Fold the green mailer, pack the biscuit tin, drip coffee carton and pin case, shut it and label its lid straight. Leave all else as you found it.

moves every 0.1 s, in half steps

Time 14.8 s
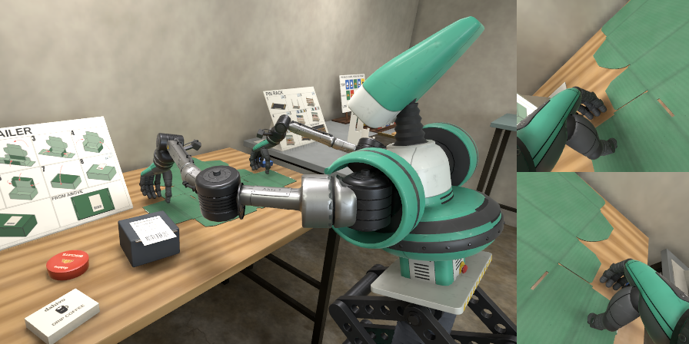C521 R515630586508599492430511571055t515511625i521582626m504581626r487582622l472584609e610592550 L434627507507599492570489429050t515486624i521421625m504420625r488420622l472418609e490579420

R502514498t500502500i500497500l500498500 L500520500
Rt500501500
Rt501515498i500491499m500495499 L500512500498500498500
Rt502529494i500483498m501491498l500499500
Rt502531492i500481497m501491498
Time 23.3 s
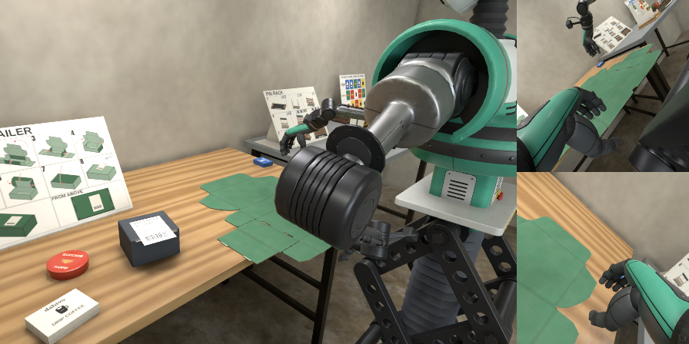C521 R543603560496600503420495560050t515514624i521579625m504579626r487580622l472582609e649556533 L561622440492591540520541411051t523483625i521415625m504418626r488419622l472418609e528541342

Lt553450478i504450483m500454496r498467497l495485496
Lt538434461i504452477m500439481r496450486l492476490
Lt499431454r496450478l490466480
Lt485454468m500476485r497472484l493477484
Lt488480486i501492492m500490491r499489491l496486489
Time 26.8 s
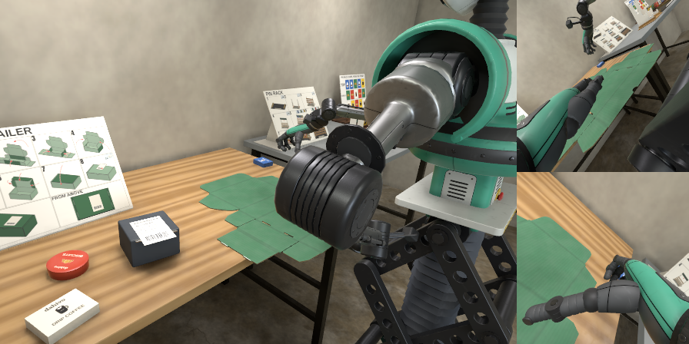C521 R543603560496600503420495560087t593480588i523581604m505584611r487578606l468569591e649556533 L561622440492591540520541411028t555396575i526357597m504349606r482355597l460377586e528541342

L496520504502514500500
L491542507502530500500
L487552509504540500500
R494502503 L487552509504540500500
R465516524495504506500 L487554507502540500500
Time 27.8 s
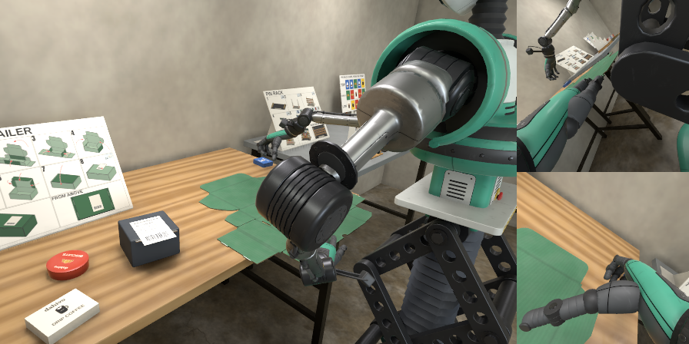C521 R523615574488599494425495566092t592476586i523581604m505584611r487578606l468569591e626556528 L557645443511590542478544413028t555396575i526357597m504349606r482355597l460377586e523548352

R472566519499504506500 L502534500500500500500
R489568509 L500532500
R500570502502502502500 L502522500m501498497
R502566498 L500508500l500500499
R511542489 Lm501497496l500500499
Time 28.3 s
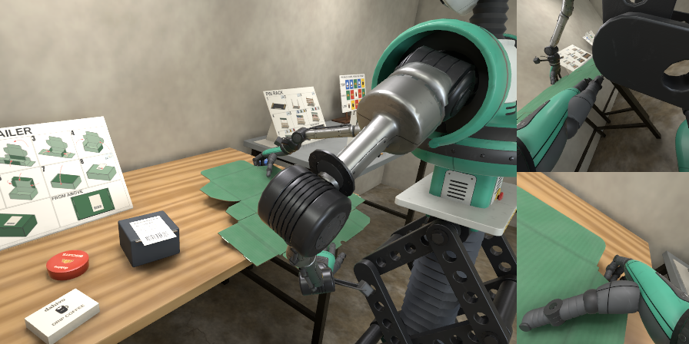C521 R521632574486599493426494567092t592476586i523581604m505584611r487578606l468569591e614556522 L557650443511590543478544413029t555396575i526357597m504348605r482355597l460377585e524552355

R520516480e538518506 Lr500501501l500501500
R529502475 Lm500497495l500501501
R527500473 Lm500497495r500501502l500499500
R518502482 Lm500497495
Lm500497494l500501501
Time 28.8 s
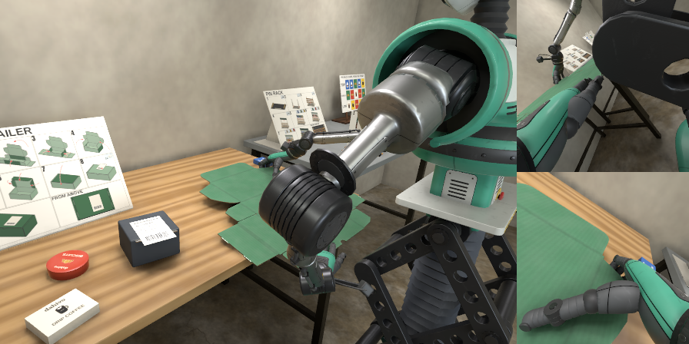C521 R527633569486599494426493567092t592476586i523581604m505584611r487578606l468569591e625561523 L557650443511590543478544413029t555396575i526357597m504347603r482354597l460376584e524552355

Ll500501501
Lm500497496r500501501l500501501
Lm500498497
Ll500501501
L495480508498498500500
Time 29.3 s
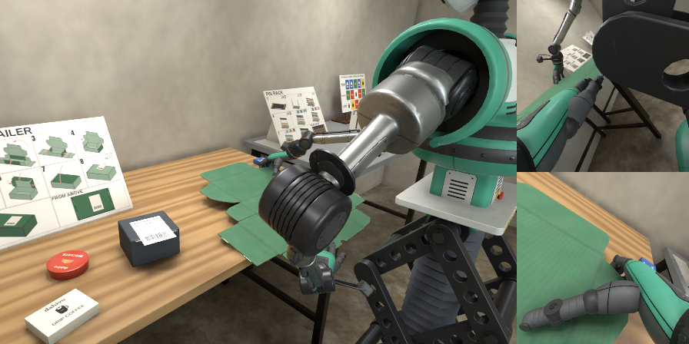C521 R527633569486599494426493567092t592476586i523581604m505584611r487578606l468569591e625561523 L557650443511590542478544413029t555396575i526357597m504348604r482355597l460377584e524552355

L488444519498492500500m500498497l500501501
L471432543500490500500m500498497r500501501
L452458567500490500500m500498497
L436486588498492500500m500497496r500500499
L430496593498492500500r500499499
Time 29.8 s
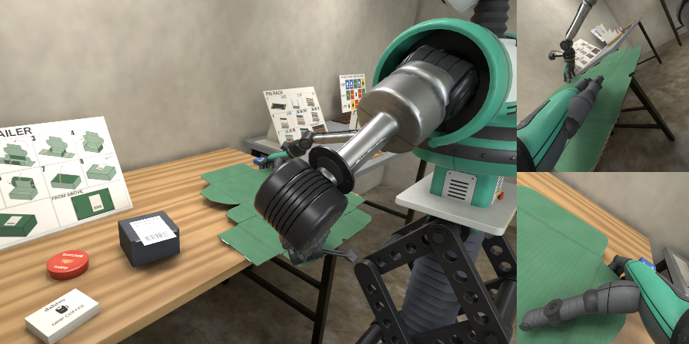C521 R527633569486599494426493567092t592476586i523581604m505584611r487578606l468569591e625561523 L546640459508591542485542411029t555396575i526357597m504349605r482356598l460377585e522550356

L435504581498492502500
L449514563496494502500
L468524539496496502500
L484530516496498502500m500498497
L496528502496498502500m500497496e498510518
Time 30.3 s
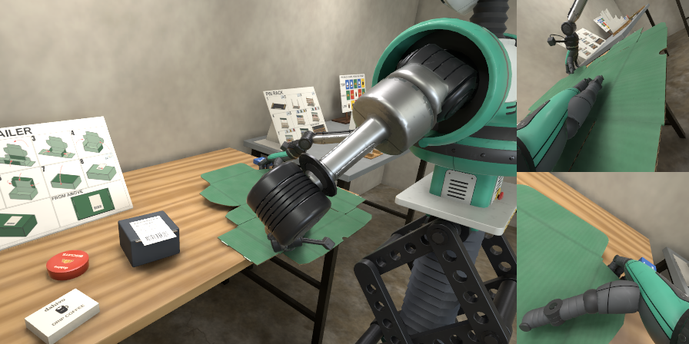C521 R527633569486599494426493567091t592476586i523581604m505584611r487578606l468569591e625561523 L537645470506592539488540409029t555396575i526357597m505347603r482355597l460377585e520556367

Lm499499498e499504508
Lm499499499
Lr500501501
Lm499500499
R502490498 Lm499500499
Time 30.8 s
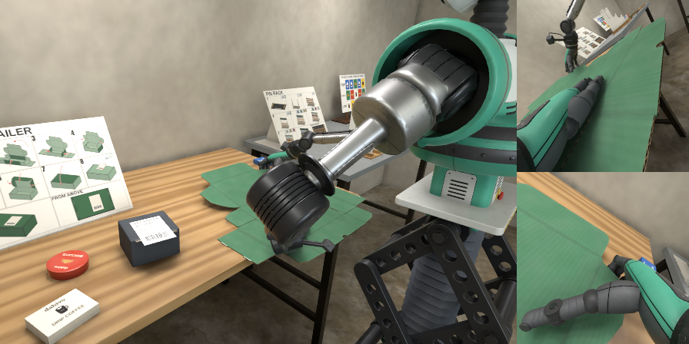C521 R527633569486599494426494567091t592476586i523581604m505584611r487578606l468569591e625561523 L537646470505592539489540409031t555396575i526356596m505345601r482354596l460377585e519556368

R509472493 Lm499500499
R515450488504500504500 Li501501501m499500499
R520430482507500509500 Lm499501499r500502502
R525420477509498509500 Lm498501499
R529418471507498507500 Li500501501m498500498
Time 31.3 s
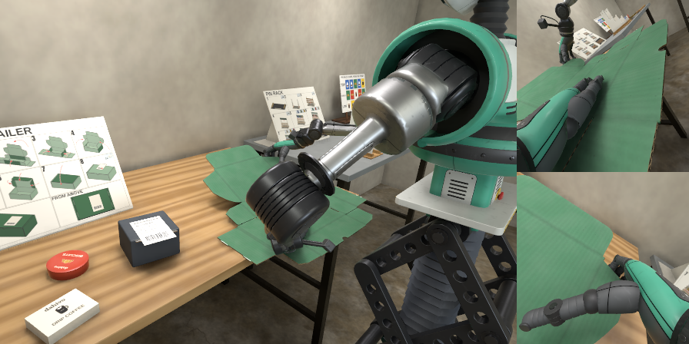C521 R531617566481598499427486567092t592476586i523582605m505584611r487578606l468569591e637563526 L537645471505591540488540409030t555396575i527357597m505346601r483354596l460377585e519556368

R536424466505498507500i500498500 Lm498499497
R541428460503498506500 Lm498499496r500503503
R545434455504498504500 Lm498498495
R550438451504500504500e565486509 Lm498498495
R554446448504500504500 Lm500500499r499503504
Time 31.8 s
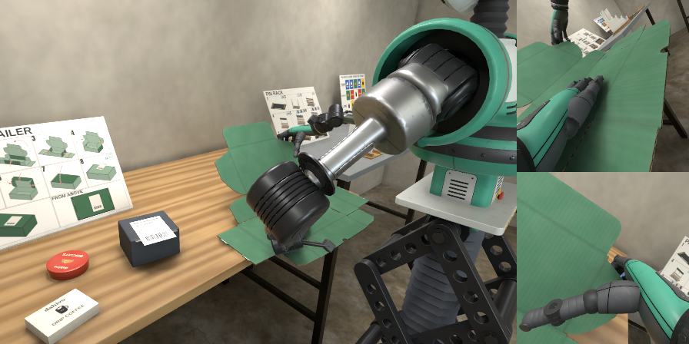C521 R542599556475597504428479566092t592476586i523582605m505584611r487578606l468569591e654561529 L537645471505591540488540409032t555396575i528356596m503343596r484354595l461377584e519556368

R558452446506498505500 Li499501501m501502503
R560462444506498505500 Lr498504505
R565470443504498504500 Lm501502504r498505505
R567478441504498504500 Li498501502m500502504r498505505l499501501
R569488439506494505500 Lr497504505
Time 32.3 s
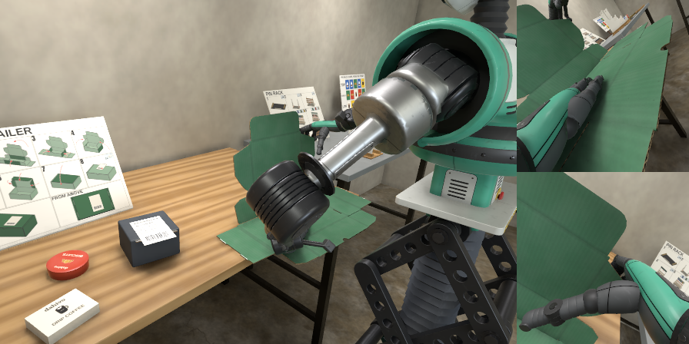C521 R558590541470595508429472564092t592476586i523582605m505584611r487578606l468569591e673557528 L537646470505592540488540409031t555396575i527356597m504345600r484355597l460377585e519556368

R571498441506490505500 Lr497505506
R573506443505484507500e585432497 Li499501501m500502502r497504505
R572514447505476509500e580410501
R570524451505468509500e570392506 Li500501501r498503503
R565530457505464507500 Ll501500500
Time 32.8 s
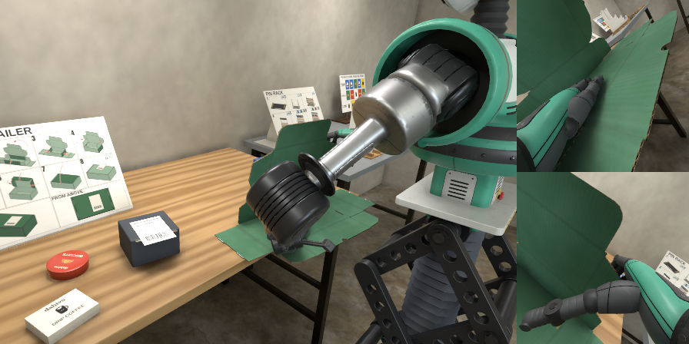C521 R575593527462592506420464547092t592476586i523582605m505584611r487578606l468569591e693538527 L537646470505592540488540409030t555396575i526357597m504346601r482356598l460378585e519556368

R561538460503460506500 Lm500501502r498502502
R554542462501460506500 Lr498503503
R548544467502464504500
R543544472502468504500 Lm500502502r499503503
R537546478500472504500 Li501501501m500503503
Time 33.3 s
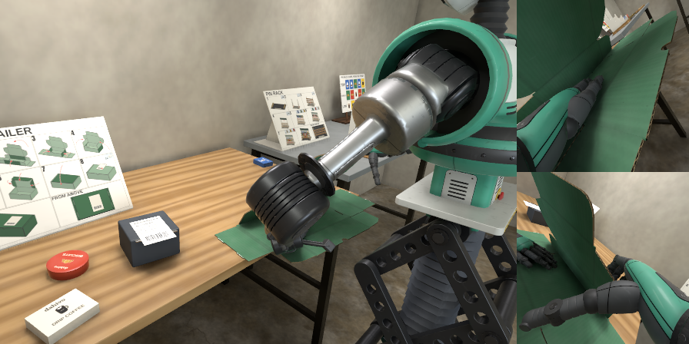C521 R588603517457590495411458519092t592476586i523581605m505584611r487578606l468569591e696519530 L537646470505592540488540409030t555396575i526357597m504346602r482356598l461378585e519556368

R532548479500474504500
R528546479500476502500 Lm500501501
R526540481500480502500 Lm500502501r499502502
R506508497500496500500
R485476510500512498500 Li500501500
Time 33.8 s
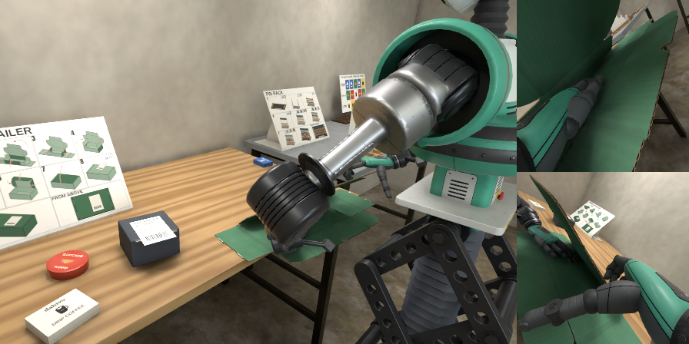C521 R593610514456589490410457508092t592476586i523581605m505584611r487578606l468569591e697522528 L537646471505592539488540409030t555396575i527357597m505347601r482355598l461378585e519556368

R472456517500520498500 Lm500503503
R468454521500524496500
R463454526498528496500 Li500500501m499502503
R459454530499530494500 Li500499500
R456458531499532494500 Li500500501r498502502
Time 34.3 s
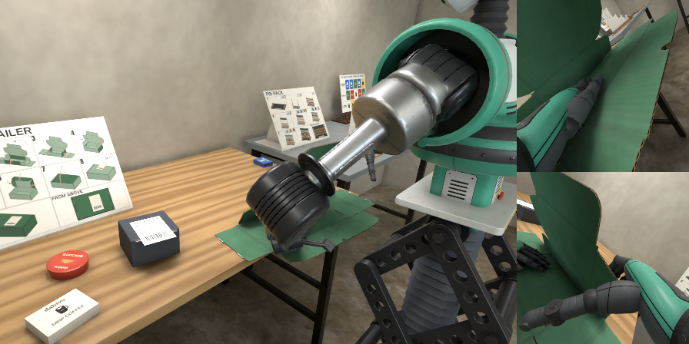C521 R585599520458591498412460527091t592476586i523581605m505584611r487578606l468569591e696520529 L537646470505592539488540409030t555396575i527356596m504346601r482355597l461378585e519556368

R452462533497534494500 Li500501501
R446466534497536494500
R437468539497536492500
R431474545495534491500
R424482552493530491500e417600501
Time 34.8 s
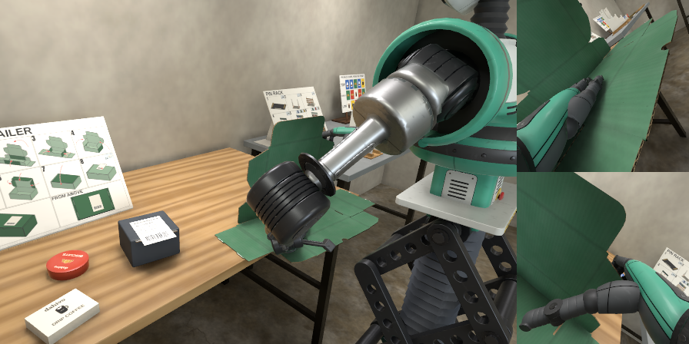C521 R569591532466594508424468557091t592476586i523580605m505584611r487578606l468569591e691545525 L537646470505592539488540409030t555396575i527356596m504346601r482355597l461378585e519556368

R419492562493522491500 Lm500502503
R414500569495514491500 Lr499502502
R414514573495508491500
R416522573495504493500
R426506568496502496500 Lm499503503
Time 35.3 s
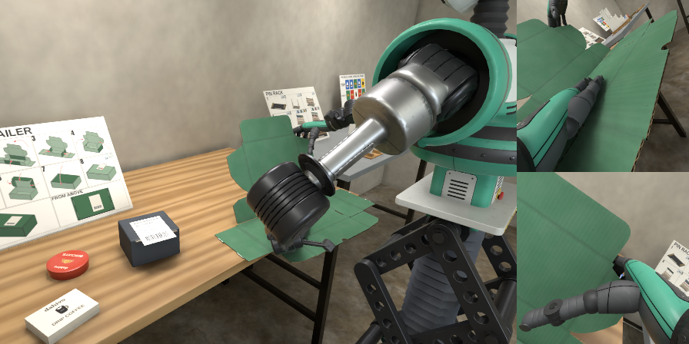C521 R548594549474597504427478565091t592476586i523580605m505584611r487578606l468569591e665560528 L537646470505592539488540409030t555396575i527356596m505346602r482355597l461378585e519556368

R439476560498502498500 Lr500502503
R473448549498496498500
R514434538498488498500 Li500501501
R559440527500482500500
R593456516500478502500e603434519 Lr499501501
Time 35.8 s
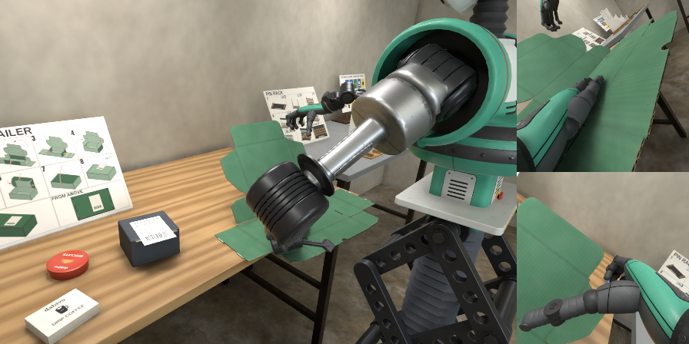C521 R550581559476597501421480558091t592476586i523580605m505584611r487578606l468569591e661554533 L537646470505592540488540409030t555396575i527357597m504346602r482355598l461378585e519556368

R608468508500474500500e622416511
R612470506500474500500 Li500501501
R610470506500474500500 Lm499503504
R606470505498474500500
R574478504498482500500 Li500501502
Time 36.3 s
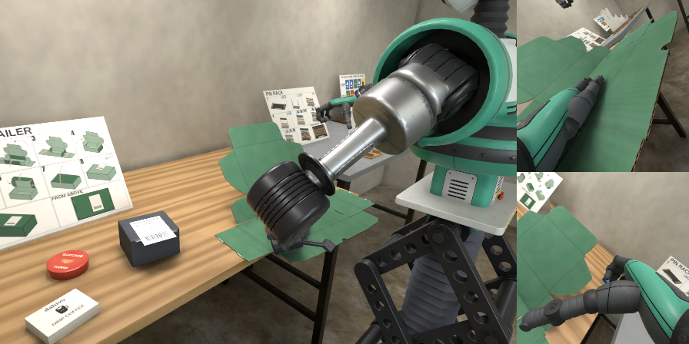C521 R577573560476597496410479539091t592476586i523580605m505584611r487578606l468569591e690526533 L537646470505592540489540409030t555396575i527357597m504346602r482355597l461378585e519556368

R532490503 Lm500502502
R506500501 Lm500502502r500501501
Li500500501
Li500502502
Lm499503503
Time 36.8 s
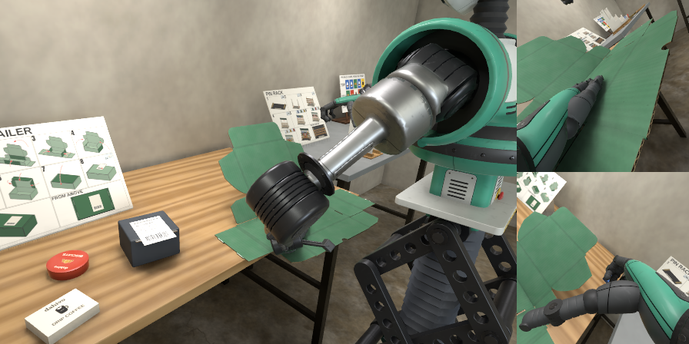C521 R579572560476597495410480537091t592476586i523580605m505584611r487578606l468569591e693519532 L537646470505592540489540409030t555396575i527357598m505346602r482355597l461378585e519556368

R500500500 L500488498i499505505
L498470498i500500499m499503503
L498458498m500501501
L500452500m500498498r500499499
L500458500e543520456
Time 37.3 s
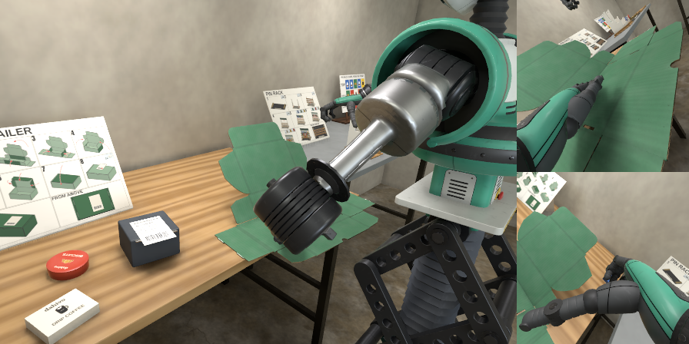C521 R579573560476597495410480538091t592476586i523580605m505584611r487578606l468569591e693519532 L537638470505592538489539408027t555396575i526360601m504349604r482356598l461378585e522556361

L498474498e533516471
Li500497496
hold
hold
hold
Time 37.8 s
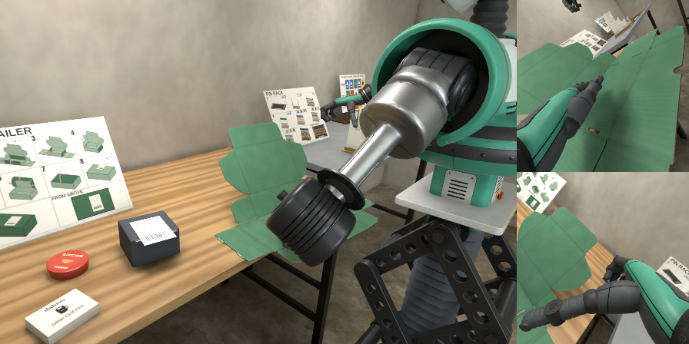C521 R579573560476597495410480538091t592476586i523580605m505584611r487578606l468569591e693519532 L537635470505592538489539408028t555396575i526360601m504347602r482355597l461378585e527558358

hold
B494501498
B482503494
L502498498 B466505488
B453507484
B444509481
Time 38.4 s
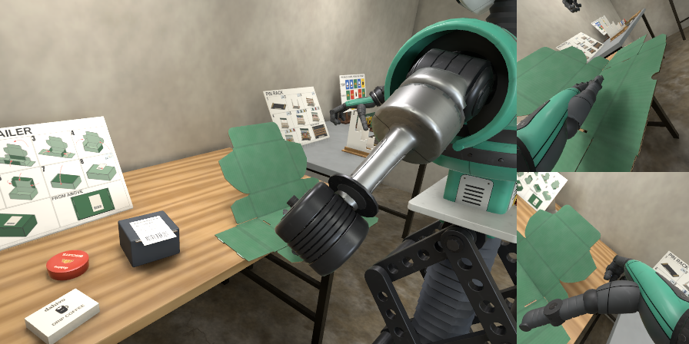C521 R589573552476597495411480540091t592476586i523580605m505584611r487578606l468569591e703519520 L545635464507592538486538409028t555396575i526360601m504347602r482355597l461378585e532558351

B441511480
B442511480
B448509482
B458507486
B471505490
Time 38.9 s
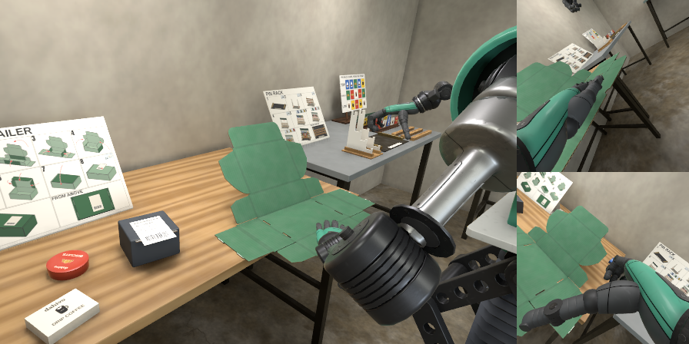C521 R615572529476597497414479546091t592476586i523580605m505584611r487578606l468569591e725519492 L564635444509592538480539410028t555396575i526360601m504347602r482355597l461378585e544558334

hold
hold
hold
hold
hold
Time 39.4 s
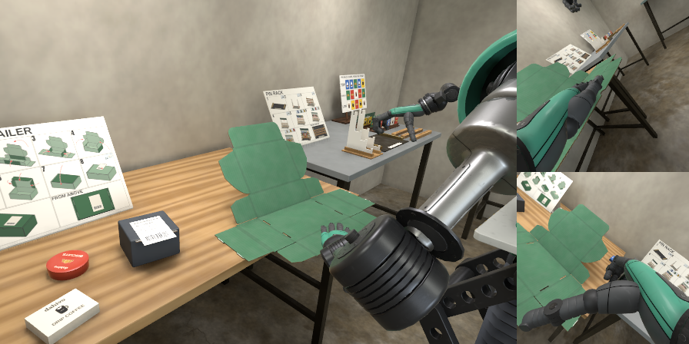C521 R617573528476597497414480547091t592476586i523580605m505584611r487578606l468569591e728519488 L566635443509592537480538410028t555396575i526360601m504347602r482355597l461378585e545558332

hold
hold
hold
hold
Rt499499501i500501502l498500500
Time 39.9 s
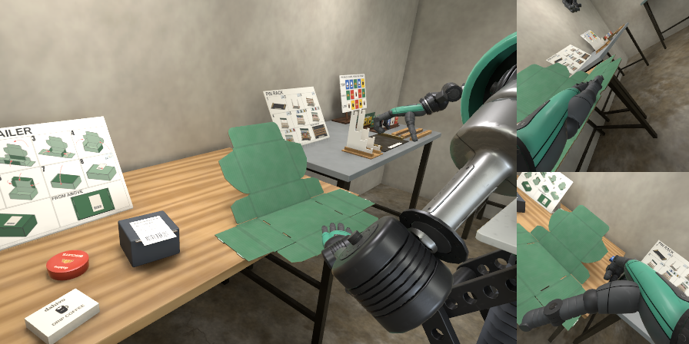C521 R617573528476597497414480547091t592476586i523580605m505584611r487578606l468569591e728519488 L566635443509592537479539410028t555396575i526360601m504347602r482355597l461378585e545558332

Rt489500511i499506512m500503504r500502502
Rt458502529i499515519m500509509r500508508l501504506
Rt441508533i498526515m499515512r501518513l503516513
Rt438512525i499517507m499514509r501521512l502528512
Rt461511511i499508501r501517507l501530504
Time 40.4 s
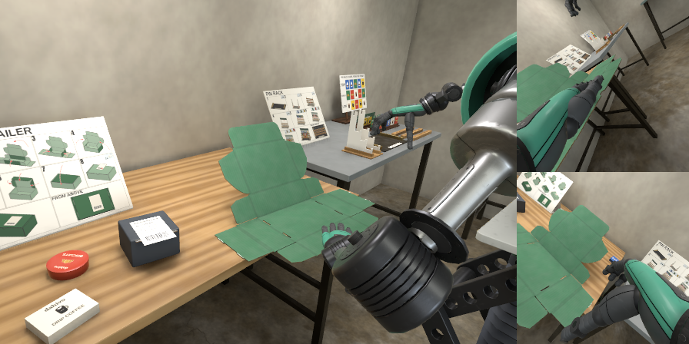C521 R617573528476597497414480547096t535481620i522606624m504599623r487595619l469585604e728519488 L566635443509592538479539410028t555396575i526360601m504347602r482355597l461378585e545558332

Rm500507502l502518499
Rt493503500r500504501l504506499
Rt497501500r500503500
R485506494502496498500t498505501i500491501m500490500r500493500l502493504 L508500497502496500500
R459522486504490496500t499510501i500489501m500487500r500488500l501492504 L513502487506484499500
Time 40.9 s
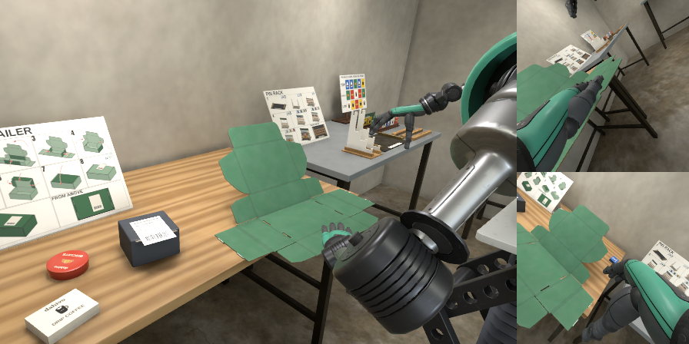C521 R616573527476597497413480546096t515488623i521604625m504604625r487604622l472601604e727521489 L567635443509592538480539410028t555396575i526360601m504347602r482355597l461378585e547559331

R440534477505484494500t500516501i500488500m500487500r500488500l500492504 L517504478508474499500
R427542472507480495500t500514501i500489500m500488501r500488500l500491503 L515506469510468501500
R415546467509478493500t500513500i500488500m500488500r500488500l500489502 L514508465512464501500
R409550464509476493500t500512500i500488500m500488500r500488500l500492501 L516510464512462501500
R407550464509476493500t500510500i500496500m500499500r500495500 L518510464512462501500
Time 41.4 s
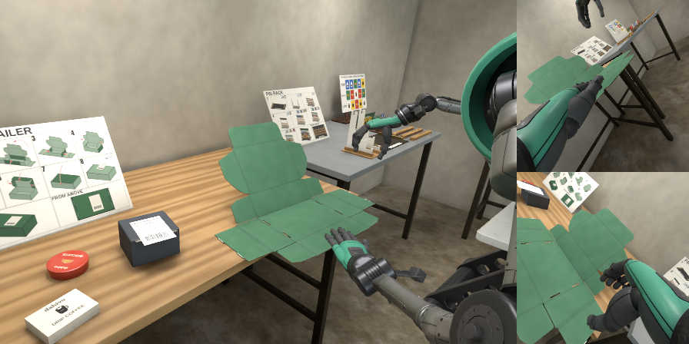C521 R597584520482598499406483529059t515509624i521583625m504583625r488584622l473585609e710545493 L571637435498588547505547412028t555396575i526360601m504347602r482355597l461378585e578569316

R409548466509474493500t501500500i500499500m500499500l500499500 L513508475508474503500
R409546464509472493500t500502500i500498500m500498500r500498500l500497500 L507504489
R408540462507470493500t501514498i500490499m500493499r500498500 L500500500500498500500
R406536460505466492500t499500500i500499500m500499500r500499500l500498500
R408532460503464492500t500499500i500501500m500499500r500499500
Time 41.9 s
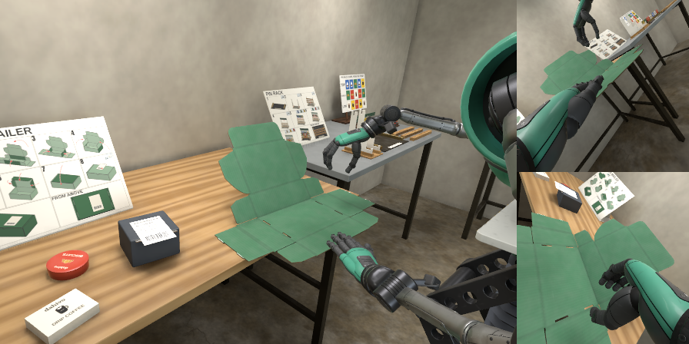C521 R574596511489599500401489502041t516521624i521576625m504578625r488580622l472582609e684556494 L572638432492587549515550415028t555396575i526360601m504347602r482355597l461378585e589569314

R412530460503464492500i500503501
R412528460503464494500
R414530460503464494500
R421544465503468494500
R433562471501474494500
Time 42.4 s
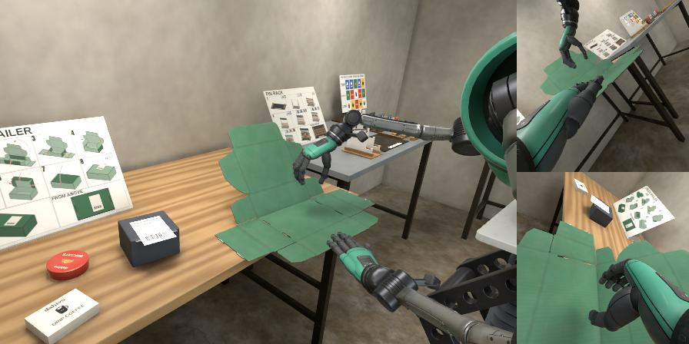C521 R552605501496600499405496470049t515514624i521579626m504579625r488580622l472582609e656555490 L573638432492587549515550414028t555396575i526360601m504347602r482355597l461378585e590569314

R458584483500484498500
R481596494502494500500
R500594502
R502576502
R502556504
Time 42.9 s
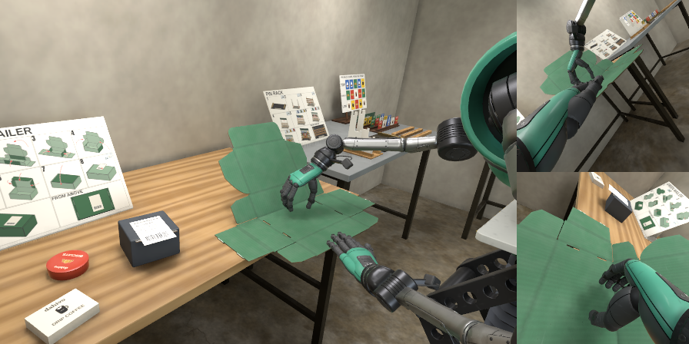C521 R546625498498600499407498463049t515514624i521579626m504579625r488580622l472582609e643557481 L573638432492587549515550414028t555396575i526360601m504347602r482355597l461378585e590569314

R500542502
R500524502
R504520500
hold
Rt499503501
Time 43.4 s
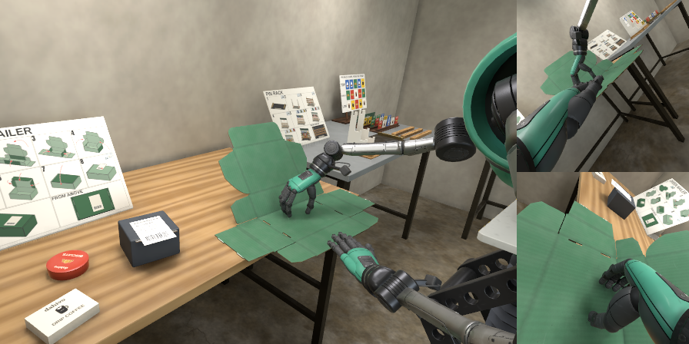C521 R546630498499600500407499463051t516513624i521579626m504579625r488580622l472582609e640557479 L573638432492587549514550415028t555396575i526360601m504347602r482355597l461378585e589569314

hold
hold
Rt498504500
Rt498504500 L496502502
hold
Rt498504500
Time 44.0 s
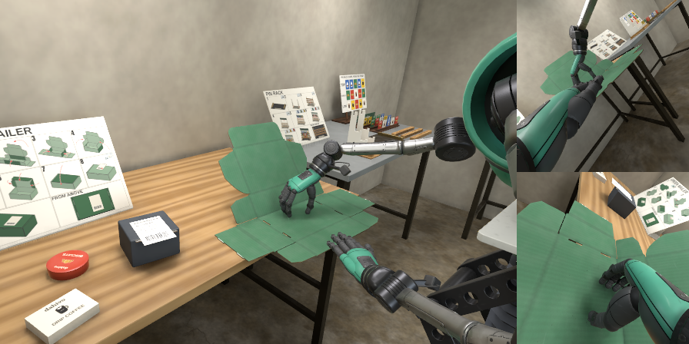C521 R546630498499600500407499463051t516513624i521579626m504579625r488580622l472582609e640556479 L573638432492587549514550415028t555396575i526360601m504347602r482355597l461378585e589569314

hold
Rt498505500
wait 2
Rt497505500
Rt497506500
hold
Le492498499
Le484498498
Rt497506500 Le472496499
L500500504e456492499
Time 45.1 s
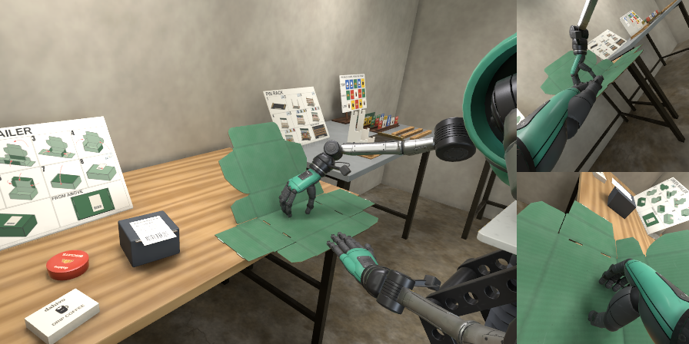C521 R546630498499600500407499464050t515513624i521579626m504579625r488580622l472582609e640557479 L573638432492587549515550415028t555396575i526360601m504347602r482355597l461378585e586569314

Rt497507500 Le433486503
L500502502e419482507
Le418480513
Le421478520
Le427478524
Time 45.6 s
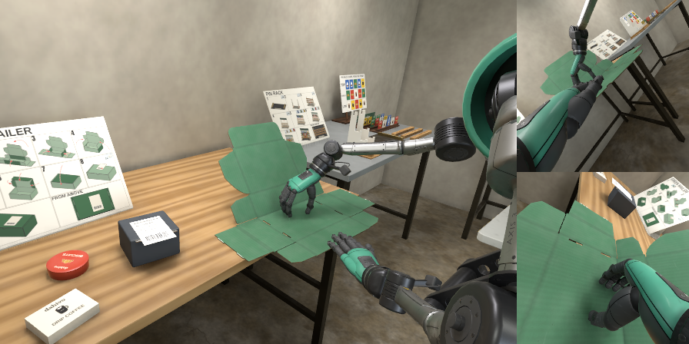C521 R546630498499600500407499464050t515514625i521579626m504579625r488580622l472582609e640556479 L573638432491586550514550415028t555396575i526360601m504347602r482355597l461378585e567564317

L500502502e433480525
Le439482528
L500506500500504498500e451484527
Rt497507499 L502524498504512498500e471494523
L505546494508520501500
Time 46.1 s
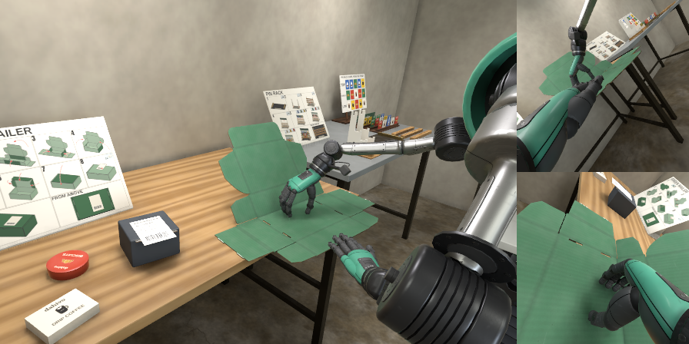C521 R546630498499600500407499464050t515514625i521579626m504579625r488580622l472582609e640556479 L573639432493586551512552415028t555396575i526360601m504347602r482355597l461378585e554560323

Rt496508499 L507564495508520501500m501500500
L504572498508514501500
L502576504506508499500
L497568514504504498500
L486540533
